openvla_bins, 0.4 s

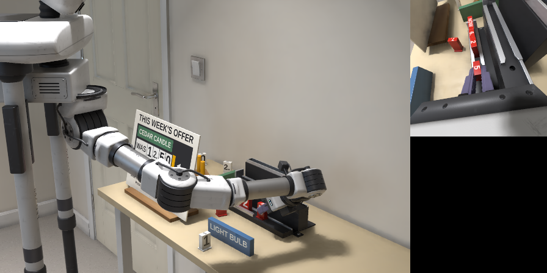R 173 212 1628, -47 40 79, 79 -19 57, 13. Base. Camera 753, 0 -95 -31

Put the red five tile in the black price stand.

117 124 143 128 128 128 0 128 128 128
